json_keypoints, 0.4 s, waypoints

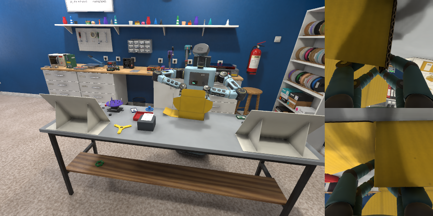R 507 -107 41, 64 4 -77, -5 100 0, 0, tips 19 -6 130, 19 6 130, -19 7 130, -19 -5 130. L 489 104 71, 84 5 -54, -16 98 -15, 6, tips 19 10 129, 19 -13 129, -19 -6 130, -19 4 129. Base. Camera 1760 104 637, -87 -26 -42, -30 96 2
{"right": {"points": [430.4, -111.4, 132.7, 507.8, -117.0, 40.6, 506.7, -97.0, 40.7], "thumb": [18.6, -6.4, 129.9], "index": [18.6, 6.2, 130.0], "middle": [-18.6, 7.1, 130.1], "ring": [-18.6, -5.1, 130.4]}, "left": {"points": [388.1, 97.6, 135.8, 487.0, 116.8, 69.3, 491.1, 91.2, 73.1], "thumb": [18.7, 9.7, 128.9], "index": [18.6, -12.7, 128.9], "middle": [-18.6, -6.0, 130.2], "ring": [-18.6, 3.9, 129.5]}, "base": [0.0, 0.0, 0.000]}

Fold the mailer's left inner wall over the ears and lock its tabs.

{"right": {"points": [433.6, -112.1, 126.2, 509.1, -118.4, 32.6, 508.1, -98.4, 32.5], "thumb": [18.4, 12.2, 119.3], "index": [17.6, -23.7, 108.1], "middle": [-19.6, -23.9, 109.2], "ring": [-19.6, 25.8, 109.4]}, "left": {"points": [394.2, 98.7, 138.6, 488.2, 114.3, 65.0, 491.6, 94.7, 67.8], "thumb": [19.1, -8.0, 119.9], "index": [18.6, 11.2, 115.8], "middle": [-18.6, 24.9, 109.2], "ring": [-18.6, -23.9, 109.6]}}
